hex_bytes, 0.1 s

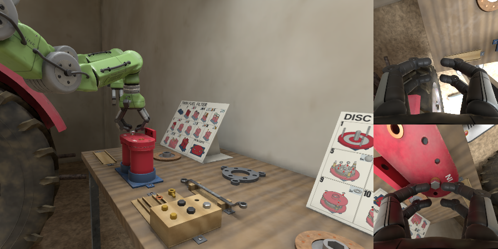R -205 148 856, 0 99 14, -100 0 -1, 19, tips 18 -17 131, 18 17 131, -18 16 131, -18 -16 130. L -367 77 1182, 0 100 -1, 33 0 -94, 15, tips 19 15 131, 18 -16 131, -18 -15 131, -18 16 131. Base. Camera 1109, 0 14 99, 100 -2 0

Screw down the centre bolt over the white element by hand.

8068377FE7AB7F8555DB2800800800800800800800800800800800800800800800800800800E14800800800800800800800800800800800800800800800
